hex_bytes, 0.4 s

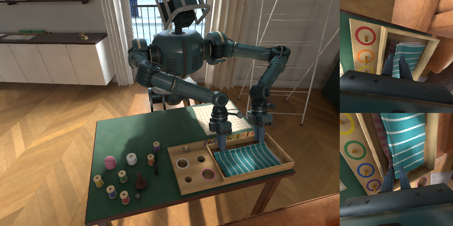R 206 616 563, 9 91 -40, 22 -41 -89, 16. L 384 614 603, 9 91 -40, 21 -42 -88, 16. Base. Camera 666, -2 61 80, 100 3 0

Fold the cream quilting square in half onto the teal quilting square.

8047E072880D807803DB18027DB72F800800800DAE800800800
